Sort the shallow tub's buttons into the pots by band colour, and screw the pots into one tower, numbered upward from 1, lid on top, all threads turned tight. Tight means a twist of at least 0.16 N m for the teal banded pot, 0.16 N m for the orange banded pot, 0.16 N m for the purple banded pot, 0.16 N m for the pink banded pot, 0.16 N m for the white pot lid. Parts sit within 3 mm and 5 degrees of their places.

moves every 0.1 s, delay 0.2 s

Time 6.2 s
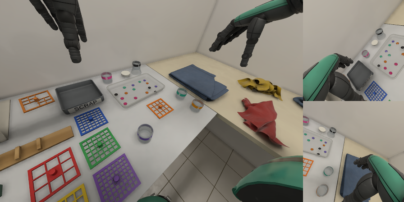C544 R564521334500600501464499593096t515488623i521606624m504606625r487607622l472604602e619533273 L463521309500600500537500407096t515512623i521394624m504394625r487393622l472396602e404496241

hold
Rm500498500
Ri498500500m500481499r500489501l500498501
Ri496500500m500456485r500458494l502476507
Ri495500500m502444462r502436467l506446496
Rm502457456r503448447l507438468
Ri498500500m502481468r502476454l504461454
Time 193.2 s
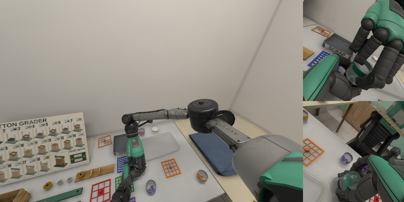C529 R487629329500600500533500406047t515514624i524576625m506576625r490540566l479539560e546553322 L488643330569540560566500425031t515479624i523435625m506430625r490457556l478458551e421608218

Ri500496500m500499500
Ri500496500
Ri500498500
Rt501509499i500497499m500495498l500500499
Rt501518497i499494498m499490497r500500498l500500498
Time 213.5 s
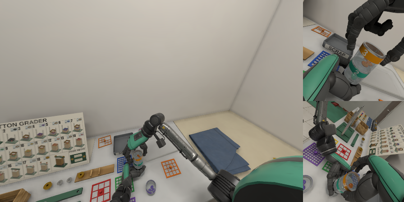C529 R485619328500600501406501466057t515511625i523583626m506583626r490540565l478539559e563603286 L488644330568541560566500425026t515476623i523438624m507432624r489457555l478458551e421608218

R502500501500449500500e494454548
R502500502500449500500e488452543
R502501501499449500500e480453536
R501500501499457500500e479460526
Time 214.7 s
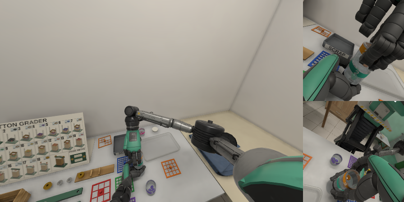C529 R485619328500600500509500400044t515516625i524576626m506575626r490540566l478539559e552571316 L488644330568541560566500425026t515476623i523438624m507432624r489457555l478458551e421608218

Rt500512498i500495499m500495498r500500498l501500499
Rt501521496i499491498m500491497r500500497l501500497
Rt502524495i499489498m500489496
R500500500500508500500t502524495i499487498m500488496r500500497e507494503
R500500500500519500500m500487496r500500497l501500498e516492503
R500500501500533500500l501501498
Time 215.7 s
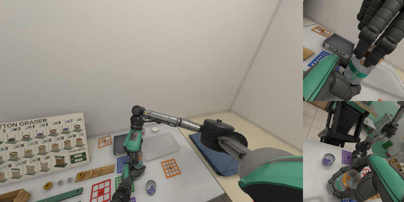C529 R485619329500600500468500405040t515518624i525573625m506572625r491540560l479540555e561570316 L488644330569541560566500425026t515476623i523438624m507432624r489457555l478458551e421608218

R500501501500551501500
R500501501500551500500t503524495m500489497r500501499l500501499
R500502501500551500500
R499501500500540501500
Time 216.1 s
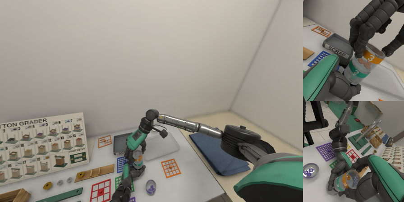C529 R485619329501600500413501450040t515518624i525573625m506572625r490540558l479540553e579572309 L488643330569541560566500425026t515476623i523438624m507432624r489457555l478458551e421608218

R499501500500526501500i498488497r500501499l500501499
R497501499500517501500e503515489
R496500499501514500500e492544475
R497499500501514500500t504525495i498489498r500502499e480567460
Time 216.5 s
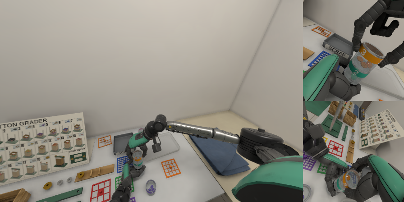C529 R485619330500600500400500504040t515517624i525573625m507572625r490541557l478541552e588570305 L488643330569541560566500425026t515476623i523438624m507432624r489457556l478458551e421608218

R500500502500516500500e472568453
R501500502500517501500e467558452
R500500502500520500500e457552447
R500500502500522500500e448546444
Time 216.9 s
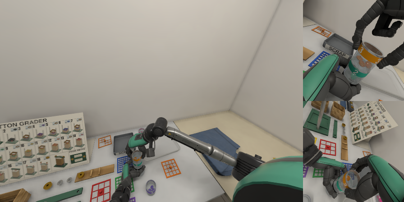C529 R484619330500600500403500524040t515517625i524573625m507572626r490543556l478542551e582591292 L488643330569541560566500425025t515476623i523438624m507432624r489457555l478458551e421608218

R500500501500517500500e460529459
R500500500
hold
hold
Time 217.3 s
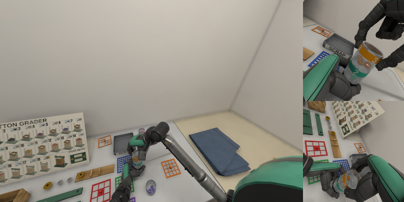C529 R485620330500600499413500549040t516517625i524573626m507571626r490543556l478542551e565609273 L488643330569541560566500425025t515476623i523438624m507432624r489457556l478458551e421608218

R500500501
R500501501t502519496i498491498m499492497
Rt501506499i499497499m500497499
Rt500499500i500501500m500501500
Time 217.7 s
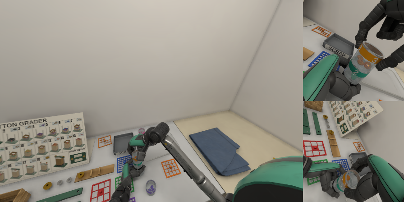C529 R485620330500600500414500550040t516517625i524573626m507571626r490543556l478542551e564609272 L488643330569541560566500425026t515476623i523438624m507432624r489457555l478458551e421608218

Rt500499500m501502500
Rt500499500i500502500m500503500
Rt500499500i500503500m500503500 Lt501470490i499511496
Rt499496500i500507500m500507500r500499501l500499501
Rr500499502l501498503
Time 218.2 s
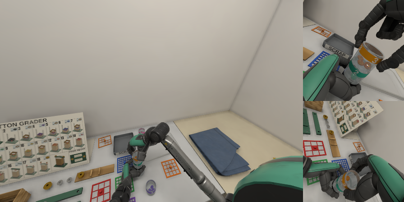C529 R485620330500600500414500550046t517513625i524575626m507574626r490543556l478542551e564609272 L488643330568541560566500425026t515476623i523438624m507432624r489457555l478458551e421608218

Rt498498500i500503500r500498506l501498505
Rt499501500r500499504
R500500500500498500500t499500500i500502500m500503500
R500500500500490500500r500498503l500500502
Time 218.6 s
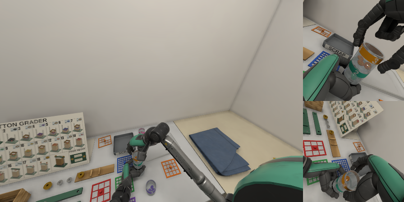C529 R485620330500600500413500550055t515510625i524581626m507580626r490541560l479539555e564609271 L488643330568541560566500425025t515476623i523438624m507432624r489457555l478458551e421608218

R500500500500479500500r500498503
R499500500500465500500r500499503l500500502
R499500499500455500500l500500502
R499500499500449500500r500500502
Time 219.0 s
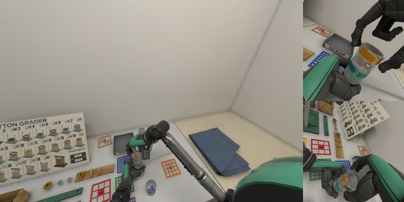C529 R485620330500600500405500532057t515510625i524582626m507583626r491539563l479539557e565608274 L488643330568541560566500425025t515476623i523438624m507432624r489457555l478458551e421608218

R500500499500448500500r500500502l500500502e487483535
R500500499500448500500t500501500r500501501
R499500498499448500500e488471542
R499500498499448500500e494459548
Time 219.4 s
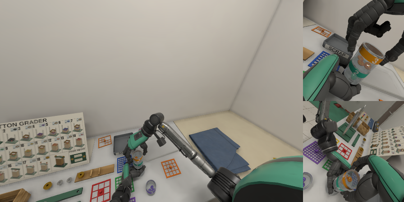C529 R485620329500600501407501463057t515510625i524582626m507583626r491539566l478539559e564602288 L488644330568541560566500425025t515476623i523438624m507432624r489457555l478458551e421608218

R502500499499449500500e493453547
R503500500499449500500e486453541
R502500500500450500500e480455534
R501500500500459500500e480463524
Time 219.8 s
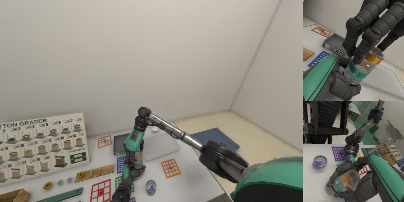C529 R485620328500600500456500410057t515511625i524582626m507583626r491540566l478539560e560587305 L488644330568541560566500425026t515476623i523438624m507432624r489457555l478458551e421608218

R501500500500470500500t500502500i500497500m500497500e484473515
R501500500499484500500t500505500i500495500m500495500
Rm500495500
R500500500500499500500t500504500i500495500m500494500
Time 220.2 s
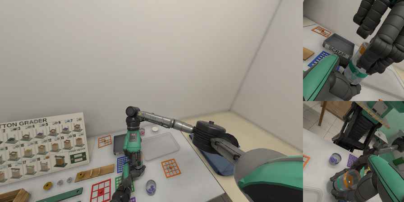C529 R485620328500600500507500400054t515512625i524581626m507581626r491540566l478539560e553572316 L488643330568541560566500425026t515476623i523438624m507432624r489457555l478458551e421608218

Rt500504500i500494500m500494500
Rt500504500m500494500
Rt500499500i500499500m500497500
Rt501508499i499496499m499496499l501500499
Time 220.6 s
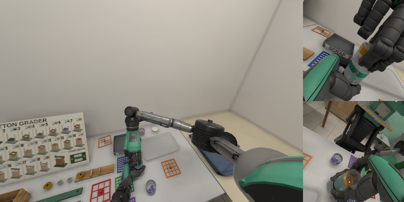C529 R485620328500600500510500400044t515516625i524575626m507575626r491540566l478539560e552571316 L488643330568541560566500425026t515476623i524438624m507432624r489457555l478458551e421608218

Rt501517497i499492498m499493497r499500497l501500497
Rt502525494i498489497m499489496
R500500500500502500500t502523495i499489498
R500500500500510500500t502524495i499487498m500488497r500500497l501500497e509493502
R500500500500521500500
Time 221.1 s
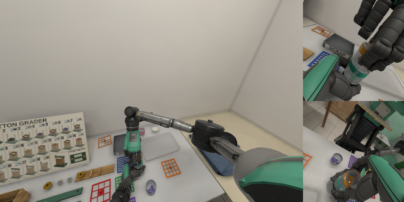C529 R485620328500600500509500400040t515518624i524574625m506573625r490540563l479539557e552571316 L488643330568541560566500425025t515476623i523438624m507432624r489457555l478458551e421608218

R500500501500535500500r500500497
R500501500500546500500m500488496r500501497l500500498 Lt502470490
R500501501500551500500
R499501501500551500500r500501497l500500498
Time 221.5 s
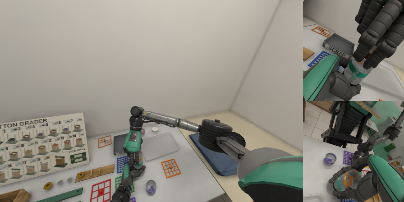C529 R485620329500600500474500404040t514518624i524573626m506573626r490540560l479539555e558570316 L488644330569541560566500425025t515476623i524438624m507432624r489457555l478458551e421608218

R499501501500551501500
R500501501500552501500
R500502501500552500500r500501499l500501499
R500502501500549500500
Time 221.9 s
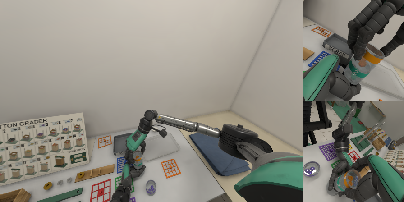C529 R485620329501600500416500445040t514517624i525573626m507573625r490541557l479539553e575572311 L488644330569541560566500425025t515476623i524438624m507432624r489457555l478458551e421608218

R500501501500537501500
R500501500501524501500t503524495r499501499l500501499
R498501499501516500500e502521487
R496499499501513500500e491550473
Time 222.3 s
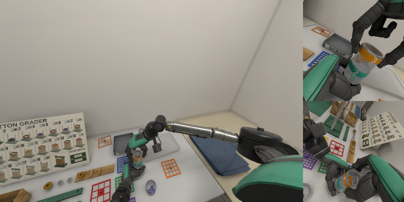C529 R485620330500600499400500502040t514517624i525573626m507572625r490542557l478540552e587570306 L488644330569541560566500425025t515476623i524438624m507432624r489457555l478458551e421608218

R497499500500514501500e480569459
R500500502500515501500e473566453
R501500502500516500500e468556453
R500499502501519500500t505525494i498489497r500501500l500501500e457551448
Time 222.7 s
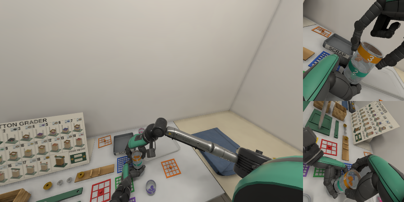C529 R484620329500600500402500522040t514517624i524572626m507572625r490542556l478541551e585585296 L488643330569541560566500425025t516475623i524438624m507432624r489457555l478458551e421608218

R500499502501522500500e449545444
R500499501500517500500e461528459
R500499500
hold
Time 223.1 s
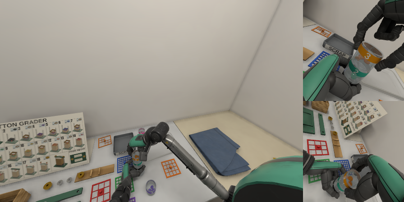C529 R485621330500600500412500547040t516517624i524573625m507572625r490543556l478542551e569606276 L488643330569541560566500425025t516475623i524438624m507432624r489457555l478458551e421608218

hold
R500500501
R500501501t501518497i499491499m499492498
Rt500506499i500497499m500497499
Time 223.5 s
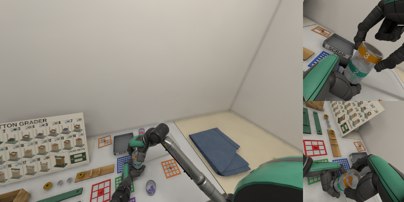C529 R485621330500600500413500550040t516517624i524573625m507572625r490543556l478542551e564609271 L488644330568541560566500425025t516475623i524438624m507432624r489457555l478458551e421608218

Rt500499500i500501500m500501500
Rt500499500i500501500m500501500
Rt500499500i500502500m500502500
Rt500499500i500503500m500503500
Rt500496500i500506500m500507500r500499501l500499501
Rt499497500r500500503l501498504
Rr500498506l501499503
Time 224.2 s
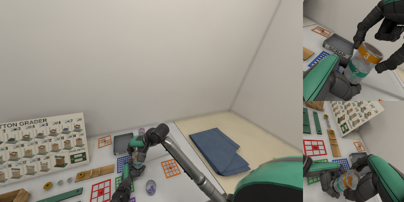C529 R485621330500600500413500550047t516513624i524576625m506575625r490543556l478542551e565609271 L488644330568541560566500425025t516476623i524438624m507432624r489457555l478458551e421608218

Rt499501500r500499503l501498505
R500500500500499500500t500499500i499503500m500503500r500497504l500500503
R500500500500489500500r500498504l500500503
R500500500500477500500t500499500l500500502
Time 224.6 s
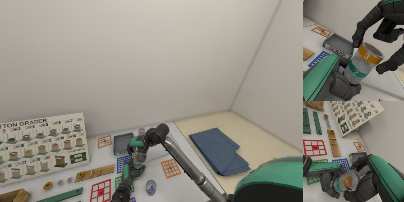C529 R485621330500600500413500550054t515511624i524580626m506580625r490541561l478540556e565609271 L488644330568541560566500425025t516476623i524438624m507432624r489457555l478458551e421608218

R500500500500462500500
R499500499500451500500r500501502
R499500499500445500500l501500501e491483538
R499500499500443500500
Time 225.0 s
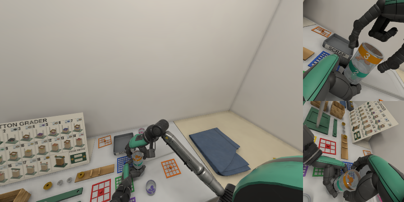C529 R485621330500600500401500513057t515511624i523583626m506583625r490539565l478540558e566607277 L488644330568541560566500425025t516476623i524438624m507432624r489457555l478458551e421608218

R499500498499443500500e482476541
R499499498499443500500l500499501e487465547
R501500499499443500500e489456549
R502500500499446500500e486453545
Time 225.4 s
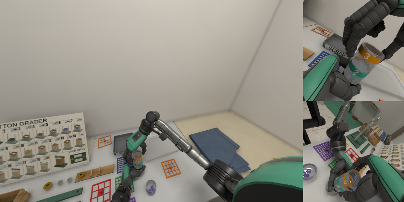C529 R484621329500600500421501438057t515511624i523583626m506583625r490540566l479540559e562599293 L488644330568541560566500425025t516476623i524438624m507432624r489457555l478458551e421608218

R502500500499456500500e484461533
R502500500500467500500t500503500i500498500m500497500e486472521
R501500500500482500500t500505500i500495500m500495500
Rt500505500m500495500
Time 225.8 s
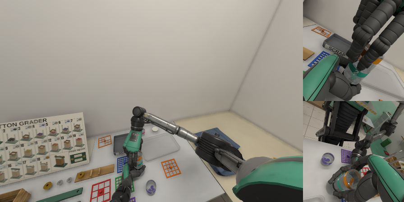C529 R485621329500600500479500402057t515511624i523583626m506583625r490540566l478539560e556581310 L488643330568541560566500425025t516476623i524438624m507432624r489457555l478458551e421608218

Rt500505500i500495500m500495500
R500500500500500500500t500504500i500495500m500495500
Rt500504500i500495500m500495500
Rt500499500i500495500m500495500 Lt500471490i499510497m499518492
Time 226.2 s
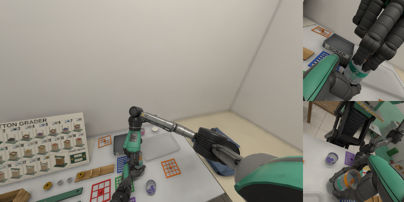C529 R485621329500600500489500401046t515516624i523577626m506577625r490540566l478539560e554578313 L488643330568541560566500425025t516476623i524438624m507432624r489457555l478458551e421608218

Rt500501500i500499500m500499500
Rt500510499i500496499m500496499r500500499l501500499
Rt501520496i500492498m500493497r500500497l501500497
R500500500500502500500t501525494i499489497m500490496
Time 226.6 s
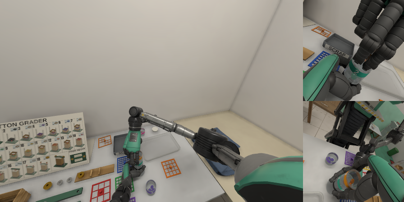C529 R485621329500600500489500401044t515515625i523575626m506574626r490540566l478539560e554578313 L488644330568541560566500425025t516476623i524438624m507432624r489457555l478458551e421608218

R500500500500511500500i499489498r500500497e511494502
R500500500500523500500i498487498m499488497r500500497l501501497
R500501500500538500500t503523495
R500501500500549500500r500500497
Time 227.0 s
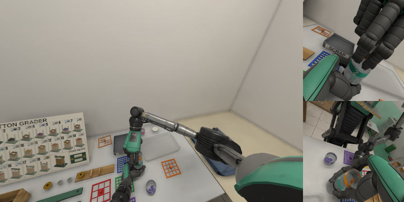C529 R485621329500600500479500402040t514519624i524574625m507574625r490540563l479539557e556577313 L488644330569541560566500425025t515476623i524438624m507433624r489457555l478458551e421608218

R500501501500555500500r500500497l500500498
R500501502500556501500
R500501502500557501500r500501497l500500498
R500502501500555501500e536502480
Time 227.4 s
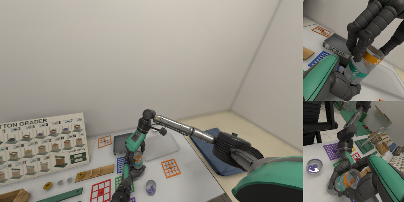C529 R485621329501600500422501437040t515518624i523574625m506572625r490540559l479540554e571579309 L488644330569541560566500425025t515476623i524438624m507433624r489457555l478458551e421608218

R499501501500546501500
R499501501500534501500t507524495r500501499l500501499
R500501502500519500500
R500501502t512524495i498490498r500501499
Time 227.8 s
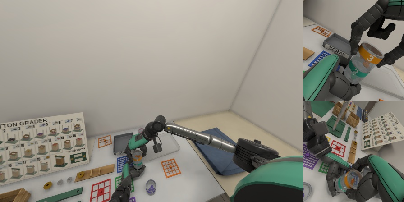C529 R485621329500600500400500501040t510518624i524572625m506573626r490541557l479540552e585579301 L488643330569541560566500425025t515475623i524438624m507433624r489456556l478458551e420608218

R500501502501502500500
Rt514524495r499501499l500501499
hold
Rt515525495r499501499
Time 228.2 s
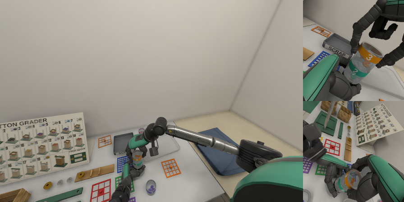C529 R485621329500600500401500511040t509518624i524572625m506573626r490542556l478541552e587579300 L488643330569541560565500424025t515475623i524438624m507433624r489456556l478458551e420608218

hold
R501500501t511519497i498492498m500491497
Rt503506499i499497499m500497499
R500500501t499499500i500501500m500501500
